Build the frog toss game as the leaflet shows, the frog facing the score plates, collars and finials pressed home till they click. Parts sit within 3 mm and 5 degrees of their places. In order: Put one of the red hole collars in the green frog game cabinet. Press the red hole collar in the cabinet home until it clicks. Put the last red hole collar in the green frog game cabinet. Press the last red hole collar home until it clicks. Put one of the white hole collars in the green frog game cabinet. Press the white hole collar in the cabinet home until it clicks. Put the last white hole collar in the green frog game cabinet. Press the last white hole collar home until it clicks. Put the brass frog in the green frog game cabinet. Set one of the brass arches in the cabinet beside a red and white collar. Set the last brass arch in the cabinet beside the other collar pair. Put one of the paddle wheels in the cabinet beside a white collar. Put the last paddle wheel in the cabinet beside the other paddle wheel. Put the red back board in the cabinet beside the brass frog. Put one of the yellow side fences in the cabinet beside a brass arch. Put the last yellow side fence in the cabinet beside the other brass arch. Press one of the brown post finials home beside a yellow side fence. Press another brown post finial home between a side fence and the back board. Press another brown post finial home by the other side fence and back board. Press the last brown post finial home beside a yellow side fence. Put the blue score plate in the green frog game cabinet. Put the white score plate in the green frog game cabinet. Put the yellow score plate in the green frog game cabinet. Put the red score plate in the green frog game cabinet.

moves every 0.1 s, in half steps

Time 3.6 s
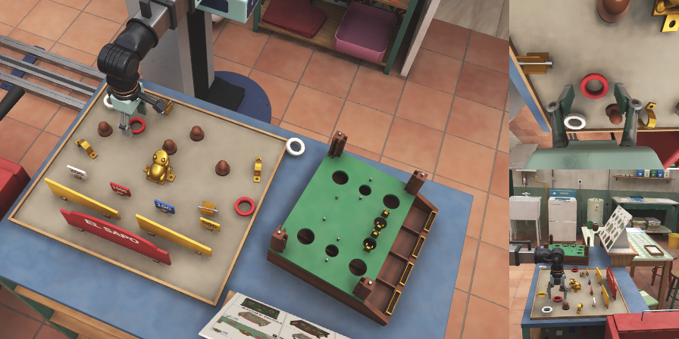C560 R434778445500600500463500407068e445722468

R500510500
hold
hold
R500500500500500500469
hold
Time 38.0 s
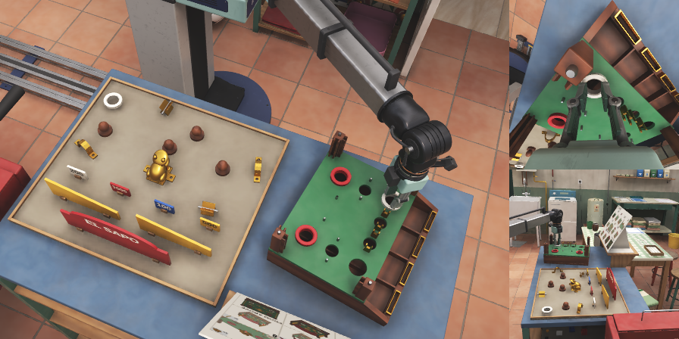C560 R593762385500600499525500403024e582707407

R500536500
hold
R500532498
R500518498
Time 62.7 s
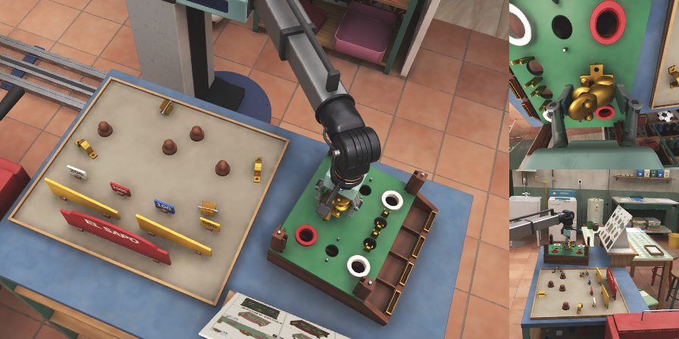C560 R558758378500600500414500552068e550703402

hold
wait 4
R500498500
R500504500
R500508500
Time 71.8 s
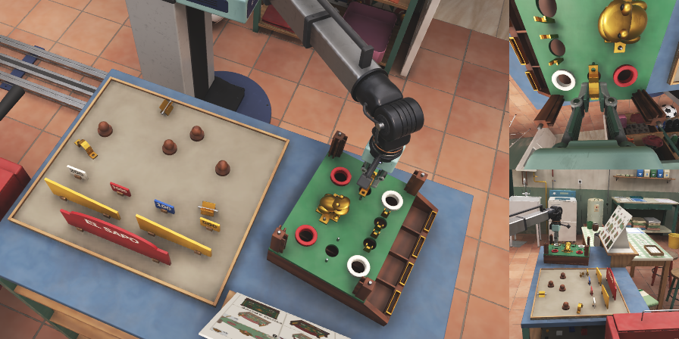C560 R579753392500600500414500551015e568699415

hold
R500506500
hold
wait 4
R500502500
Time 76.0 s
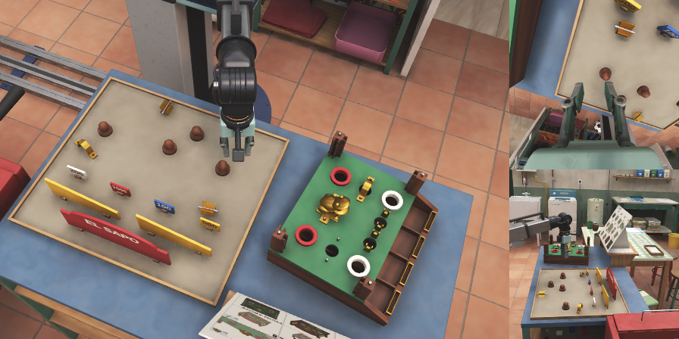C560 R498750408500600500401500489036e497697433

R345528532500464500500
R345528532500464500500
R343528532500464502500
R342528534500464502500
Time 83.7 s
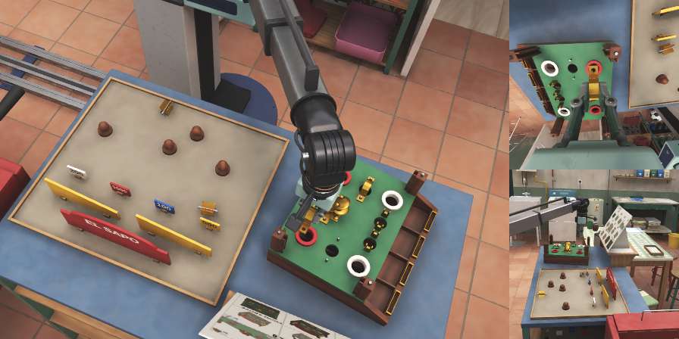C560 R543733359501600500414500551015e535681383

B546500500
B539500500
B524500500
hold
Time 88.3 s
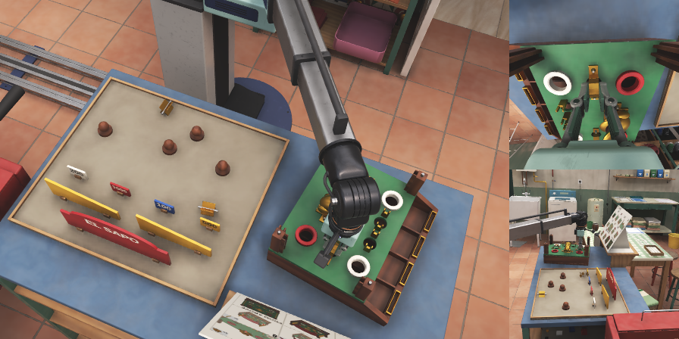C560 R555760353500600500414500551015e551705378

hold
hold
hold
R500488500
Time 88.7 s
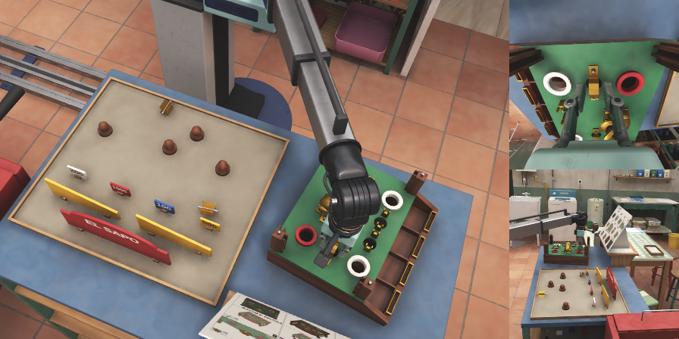C560 R555760353500600500414500551030e551706378

R500466500
R493436503500504500500
R482404509500510500500
R455392520500524500504
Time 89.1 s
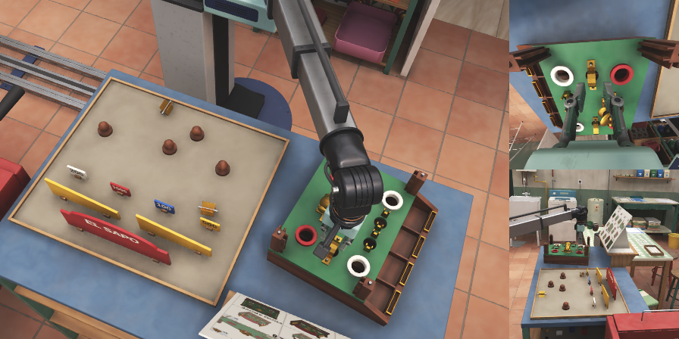C560 R554748354500600500416500554030e550697378

R422400535500540500500
R390428549500554500500
R372460560500564500500
R363488562500570500500
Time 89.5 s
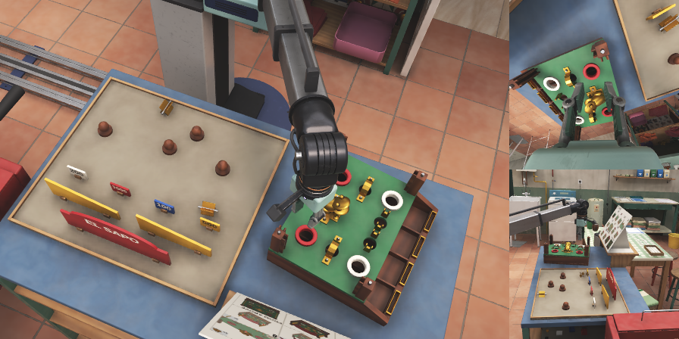C560 R534736362500600500438501579034e535685385

R361508564500572500500
R361522562500570500500
R363534562502570500500
R367546561502568500500
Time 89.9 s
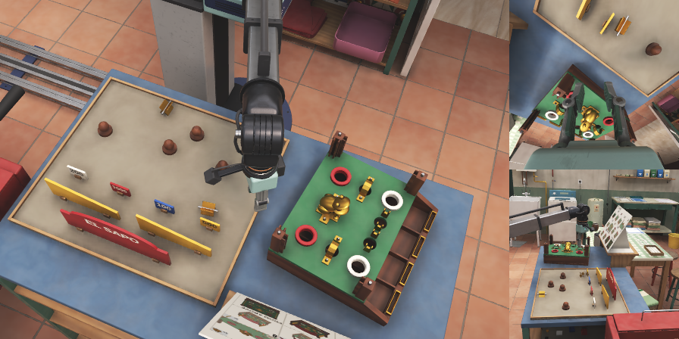C560 R513739372501600500472501596034e513688397

R372560558500566502500
R386576553500558502500
R401594546500550502500
R426596534500538500500
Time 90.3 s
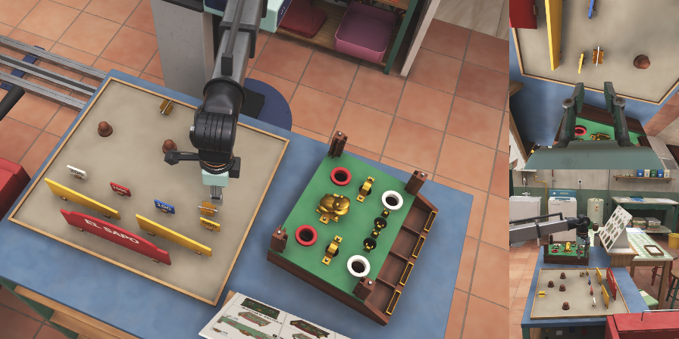C560 R492752381500600499509501600034e495699406

R453588523500526500500
R473570511
R489552504500506502500
R495538503
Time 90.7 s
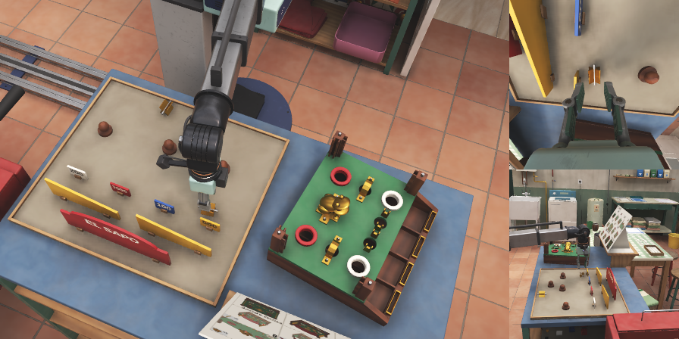C560 R485766384500600500521500598034e489711409

R498524502
R500516500
R500508500
hold
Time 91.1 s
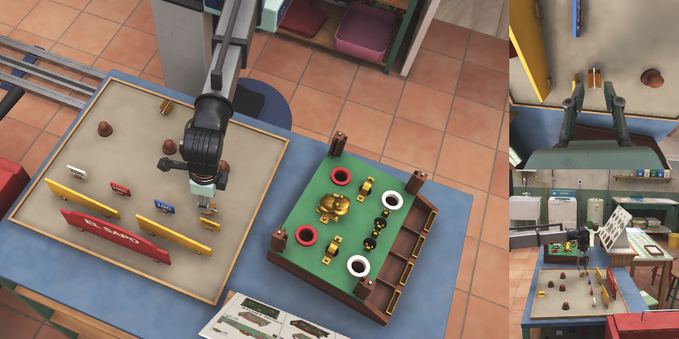C560 R485769384500600499521501598034e489714409

hold
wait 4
R498520500
R498538502
R498548500500498500500
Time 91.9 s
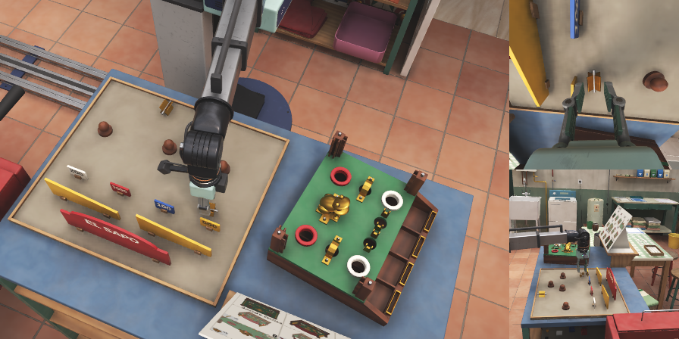C560 R485773384500600499521501598034e489716409

R500544500
R500534500
R500526500
hold
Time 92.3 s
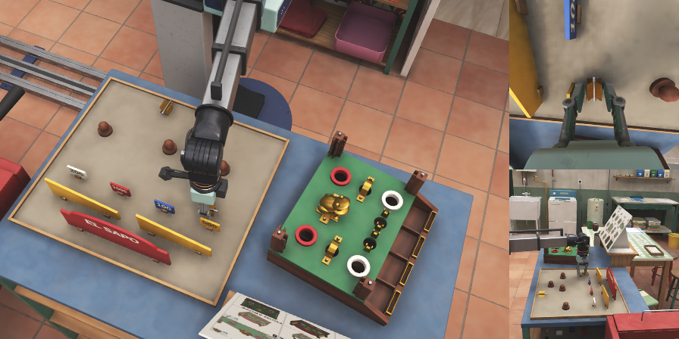C560 R485779384500600499520501598034e489722409

hold
hold
R500500500502500498478
hold
R500500500500500500500
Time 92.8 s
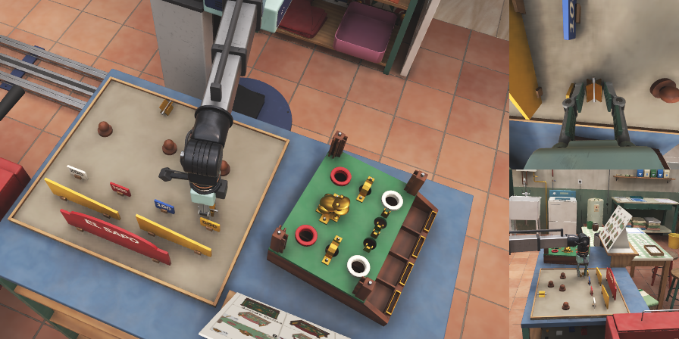C560 R485779384500600500520500598034e489723409

hold
hold
hold
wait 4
R500478500
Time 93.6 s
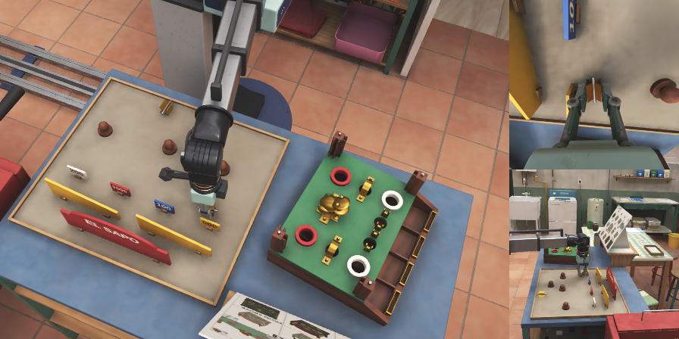C560 R485779384500600500520500598024e489723409

R506452499500498500500
R523414496500492500500
R548390493500484500500
R580384489500472500500
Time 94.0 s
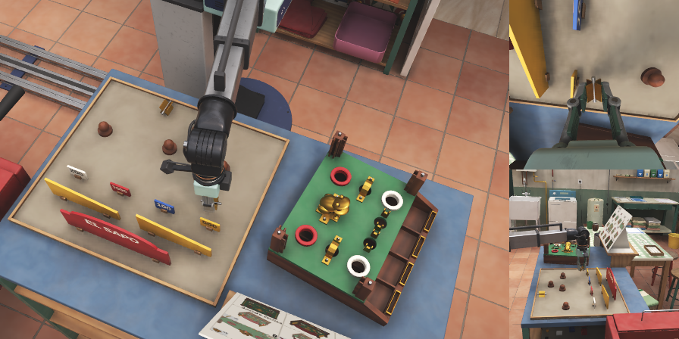C560 R488767384500600499516501599024e492712409

R605392484502462500500
R624408480502456500500
R637424478500452500500
R645436478500448498500
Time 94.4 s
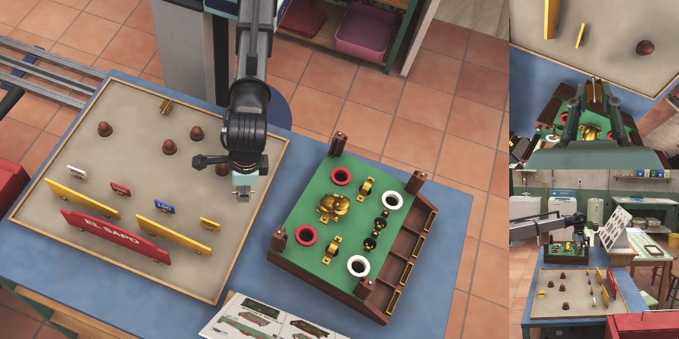C560 R509750381499600500491500600024e510697406

R649446479500446498500
R653454478500446498500
R655462478500446498500
R657468478500446498500
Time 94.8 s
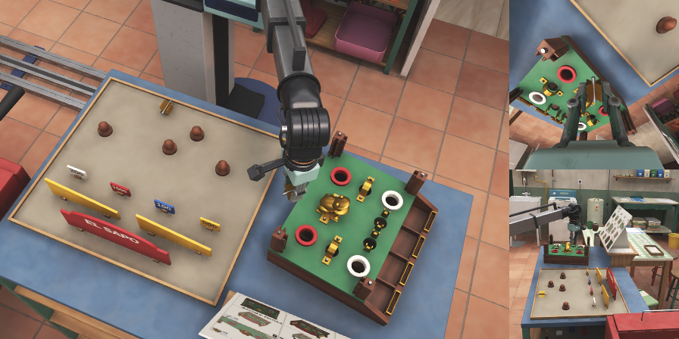C560 R532742378500600500463500593024e533689402

R658474476500444500500
R658484476500444500500
R658498476500444500500
R649524479500446498500
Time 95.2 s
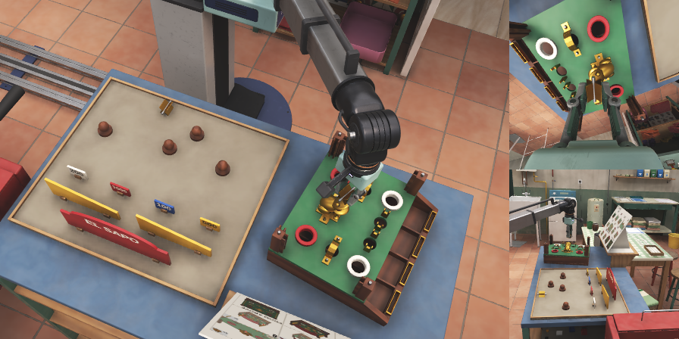C560 R560738374499600500434500575024e558686397

R635548480500452498500
R601564485500464498500
R565570491500478500500
R531560496498488500500
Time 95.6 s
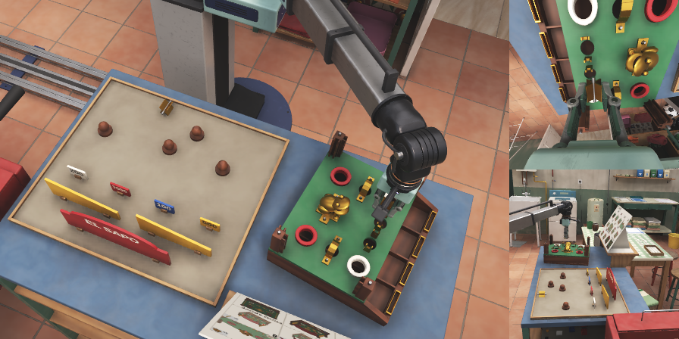C560 R582746371500600501416499554024e576694394

R513548498
R504532499
R502522500500500498500
hold
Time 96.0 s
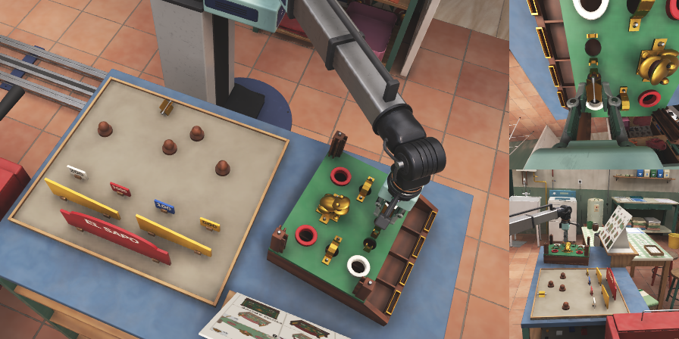C560 R585754370500600500414500551024e577701394

hold
R500500500
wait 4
R500502500
R500506500
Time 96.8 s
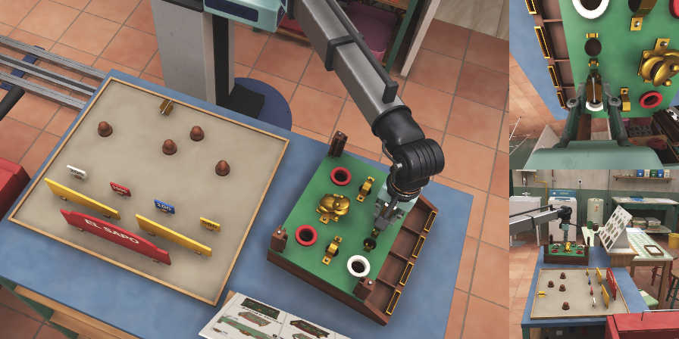C560 R585755370500600500414500551024e577701394

R500512500
R500514500
R500514500
R500512500
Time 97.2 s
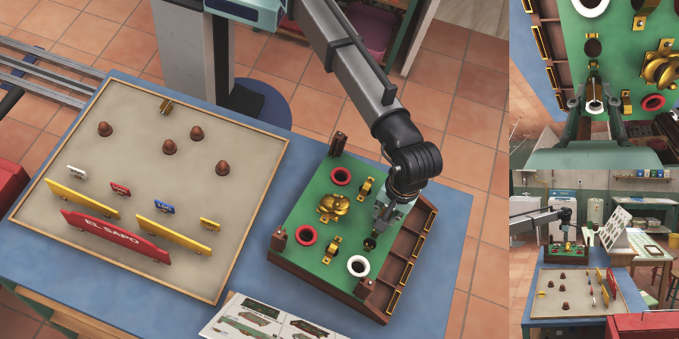C560 R585758370500600500414500551024e577703394

R500512500
R500512500
R500514500
R500514500
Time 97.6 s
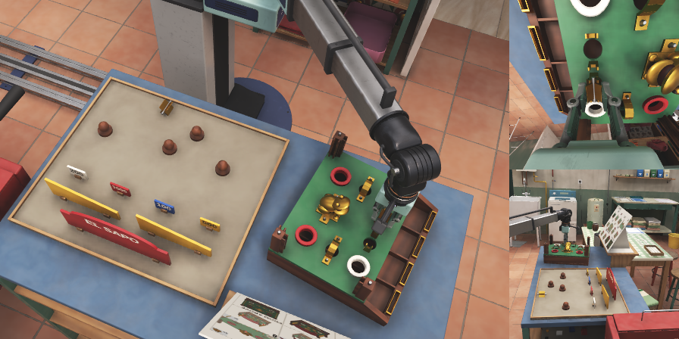C560 R585760370500600500414500551024e577705394

R500512500
hold
R500500500
hold
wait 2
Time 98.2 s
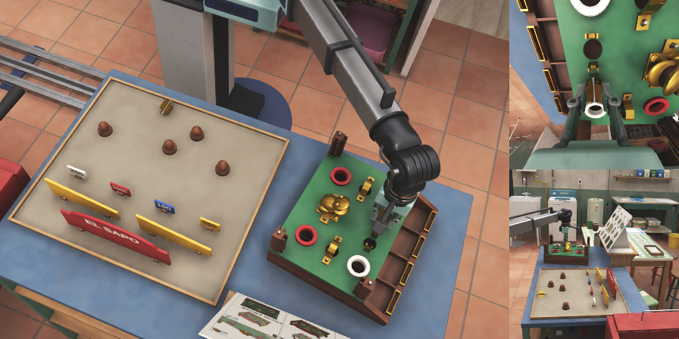C560 R585760370500600500414500551024e577706394

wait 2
R502500500502500502500
R502500498
R502500498502500502500
R502500498500500502516
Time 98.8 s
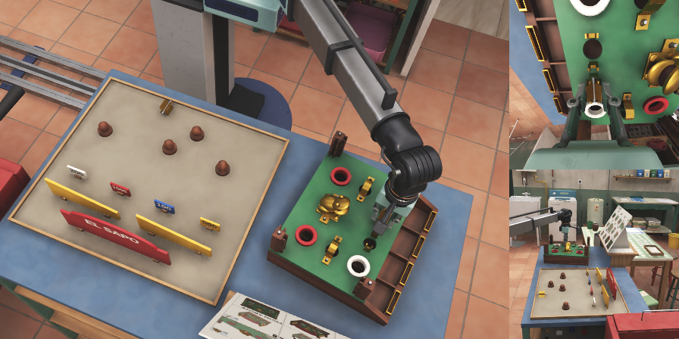C560 R585760370499600501414499551024e577706393

hold
R502500498500500500500
hold
R500496500
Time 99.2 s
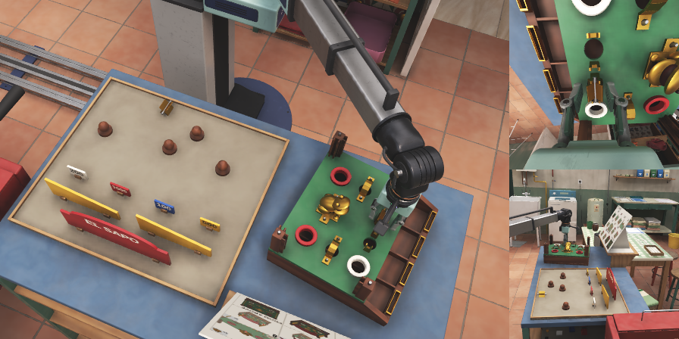C560 R586760370499600501414499551040e578706393

R500476500498500498500
R496452501
R476420516
R453402533500498498504
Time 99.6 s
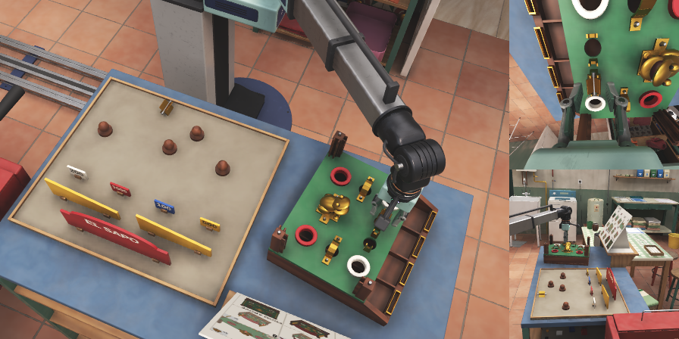C560 R584753371500600500414500551040e576699394

R419412557
R391436576500496500500
R375468587
R367488592500496500500
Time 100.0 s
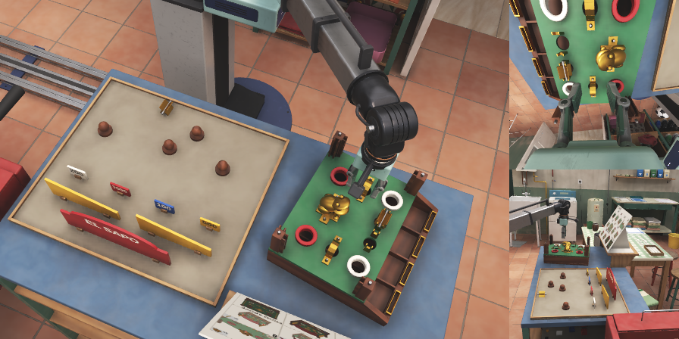C560 R567740383500600500413500550044e561689406

R367502594
R365510593500496500500
R367518594
R367524592502496502500
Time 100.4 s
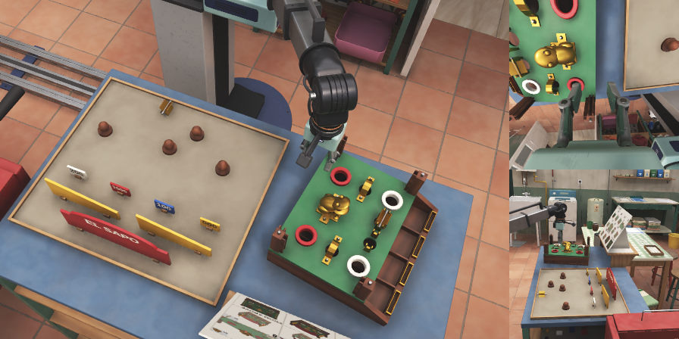C560 R546741397501600500412501548044e539690423

R367528592
R367530592502496502500
R367532592
R369534592
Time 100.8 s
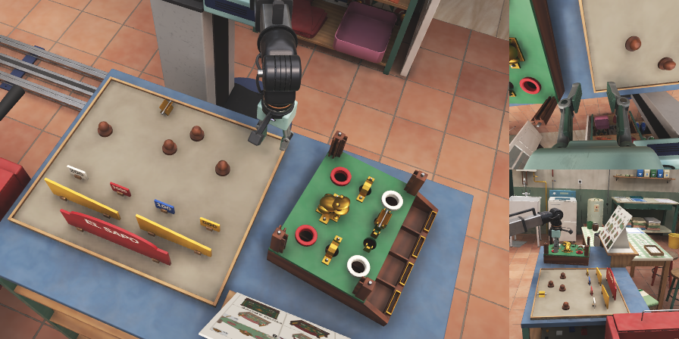C560 R520747415500600500411500546044e519695439

R369534592500498500500
R369534592500496500500
R368536590
R370536590500496502500
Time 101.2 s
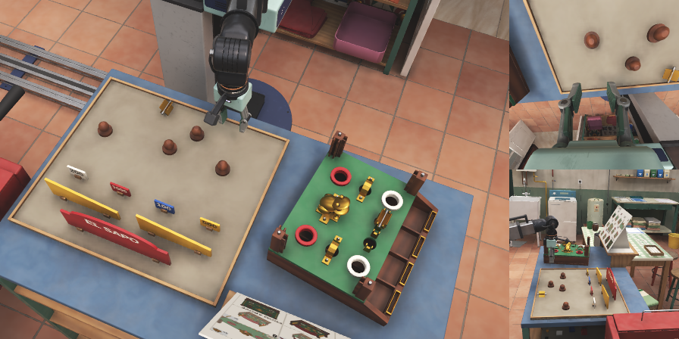C560 R496753431501600500410501544044e499701455

R370538590
R370538590502496502500
R370540588
R377542586502496502500
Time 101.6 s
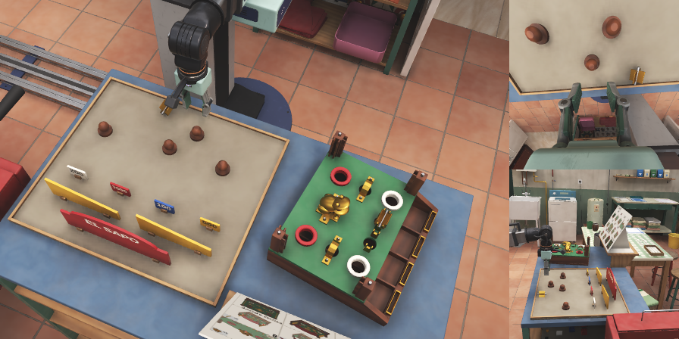C560 R476759445501600500410501543044e481707470

R396538573
R417534559
R439528539
R458522526
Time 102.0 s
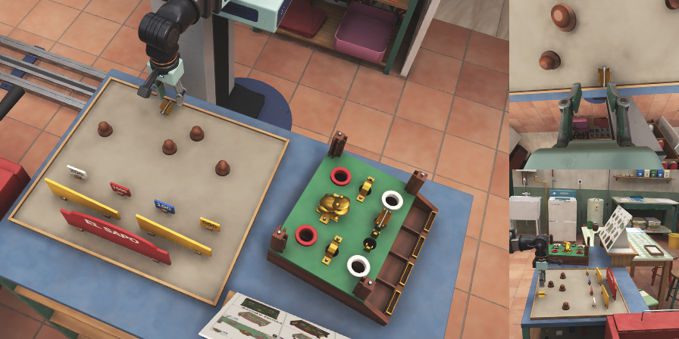C560 R457766458501600500409501541044e468712480

R475516515
R486514509
hold
R498504502
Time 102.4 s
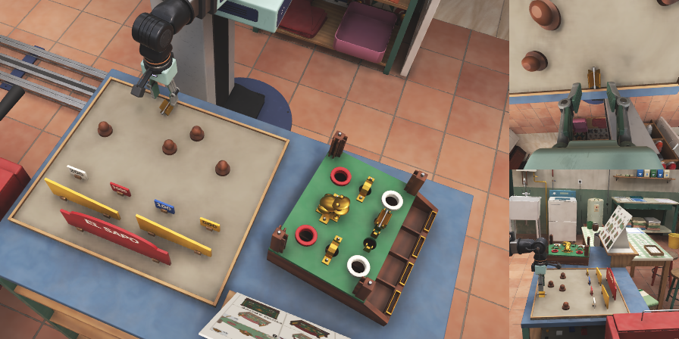C560 R453769460500600500409500541044e466714481

hold
hold
R500500500
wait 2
R500520500500498500500
R500538498500496500500
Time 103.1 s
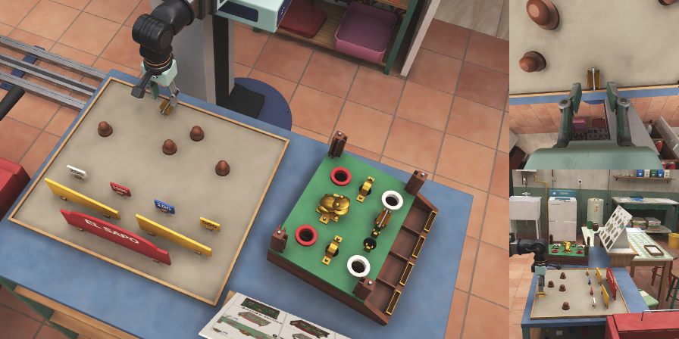C560 R453771460500600500409500541044e466715481

R502548498
R502544500
R500534500
R500526500
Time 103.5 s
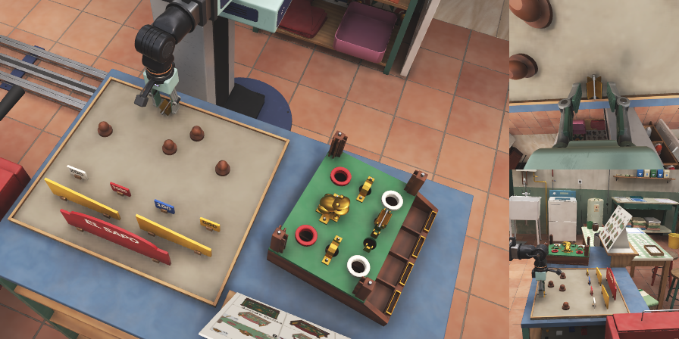C560 R453778460500600500408500540044e466721481

hold
R500506500
hold
R500500500500500500469
hold
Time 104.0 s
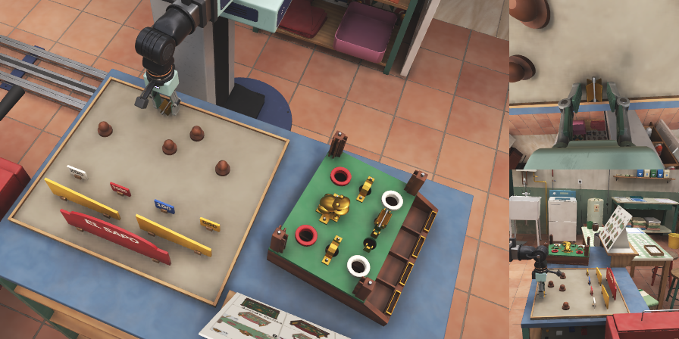C560 R453780460500600500408500540044e466723481

hold
hold
hold
hold
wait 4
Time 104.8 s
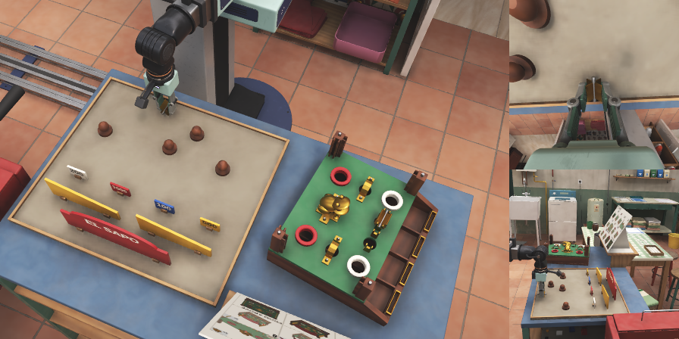C560 R453779460500600500408500540024e466723481

R505480497
R515460489
R540440465500502500500
R567432442
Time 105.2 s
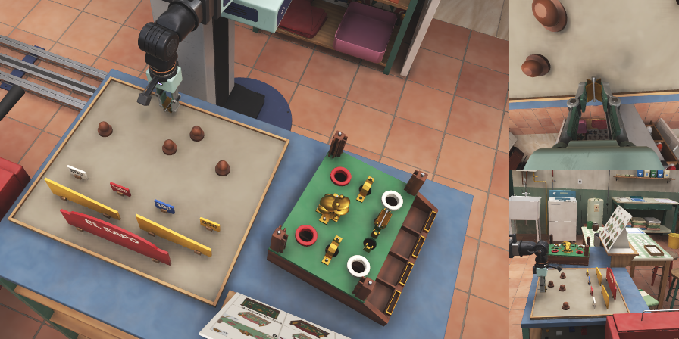C560 R457772457500600500408500540024e468718480

R591432422500502500500
R605436413500502500500
R612442408498504500500
R613446404
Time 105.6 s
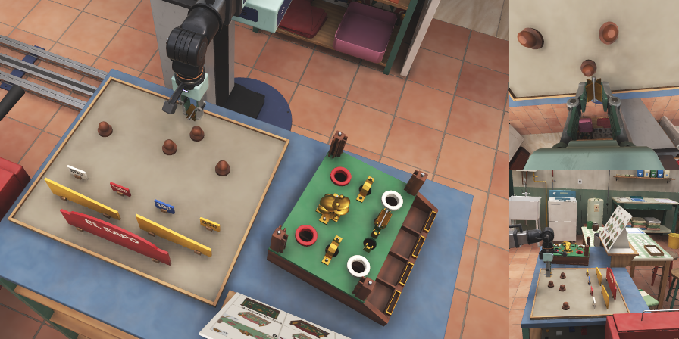C560 R476761441499600500409499542024e482708467

R615450405498504498500
R615452403
R615454403500504498500
R615454403
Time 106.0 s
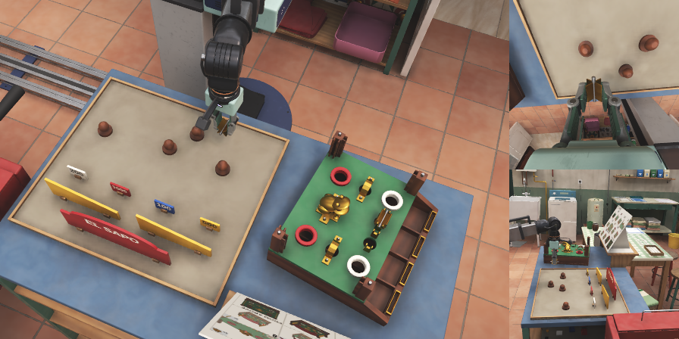C560 R496752425499600500410499544024e498701451

R615456403500504498500
R615458403
R616458401498504498500
R616458401498504500500
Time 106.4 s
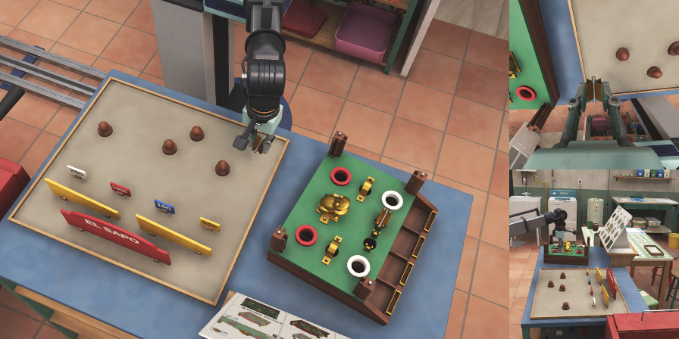C560 R517745407500600500411500546024e515694434

R618462401
R618466401500504500500
R618470401
R618472401500504498500
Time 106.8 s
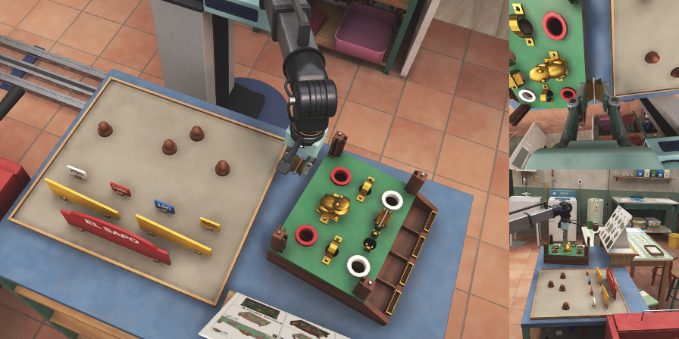C560 R538739390499600500412499548024e533688416

R618478401
R620486400498504498500
R620498400
R620512401498504500500
